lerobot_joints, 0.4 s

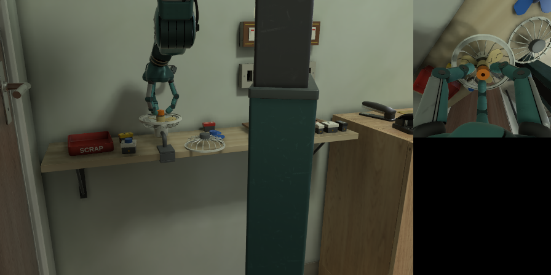R joints 68 15 77 18 -56 152, 278 -407 117, 0 0 -100, -72 70 0, 36, tips 0 -26 152, 23 13 152, -22 13 152. Torso joints 837. Base. Camera -126 700 365, 21 -94 -28, -98 -21 -1
{"j1.pos": 67.7, "j2.pos": 15.2, "j3.pos": 77.5, "j4.pos": 18.0, "j5.pos": -56.2, "j6.pos": 151.5, "grip.pos": 24, "thumb_x.pos": 0.0, "thumb_y.pos": -26.0, "thumb_z.pos": 152.2, "index_x.pos": 23.1, "index_y.pos": 13.3, "index_z.pos": 152.1, "middle_x.pos": -22.1, "middle_y.pos": 12.8, "middle_z.pos": 151.9, "t1.pos": 837.0, "forward.pos": 0.0, "left.pos": 0.0, "turn_left.pos": 0.0}

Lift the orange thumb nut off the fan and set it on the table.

{"j1.pos": 67.7, "j2.pos": 15.2, "j3.pos": 77.4, "j4.pos": 18.1, "j5.pos": -56.3, "j6.pos": 151.4, "grip.pos": 18, "thumb_x.pos": 0.0, "thumb_y.pos": -20.2, "thumb_z.pos": 152.2, "index_x.pos": 17.9, "index_y.pos": 10.6, "index_z.pos": 152.2, "middle_x.pos": -18.2, "middle_y.pos": 10.3, "middle_z.pos": 152.0, "t1.pos": 837.0, "forward.pos": -0.1, "left.pos": 0.0, "turn_left.pos": 0.0}
